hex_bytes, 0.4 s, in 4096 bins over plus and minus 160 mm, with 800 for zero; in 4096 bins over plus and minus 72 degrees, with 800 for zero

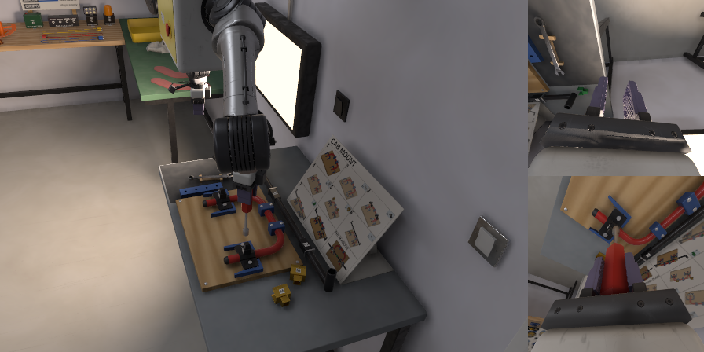R -4 736 926, 1 100 0, 35 0 94, 29. L -217 786 1530, 0 100 0, -9 0 100, 28. Base. Camera 993, 3 58 81, 100 -6 0

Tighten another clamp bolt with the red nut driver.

85586A87B80A80035CFFF800800800800800800B48800800800
